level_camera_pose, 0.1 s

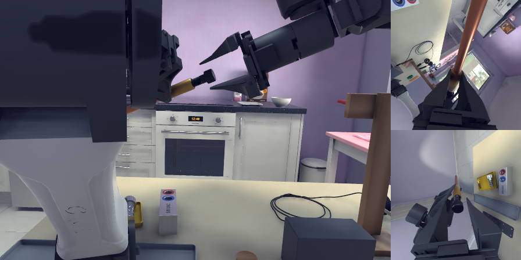R 28 -11 503, -89 40 23, 43 90 10, 46. L -58 29 519, 65 41 64, -16 -75 64, 21. Camera 288, 1 19 98, 100 -3 0
R507497376411540523543590510046 L486507380565541564484425564021

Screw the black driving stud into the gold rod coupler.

R507497376412540523544589512013 L485507380565541564484425564011
